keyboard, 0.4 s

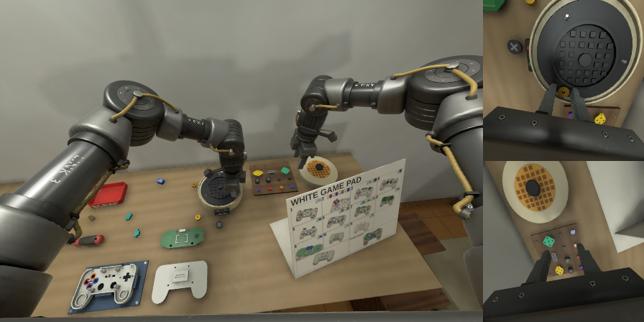R 214 546 471, 0 100 0, 7 0 -100, 50. L -40 625 387, 0 100 0, 7 0 100, 28. Base. Camera 700, -1 76 65, 100 2 0

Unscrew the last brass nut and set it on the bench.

L> d1 w1 e44 x28
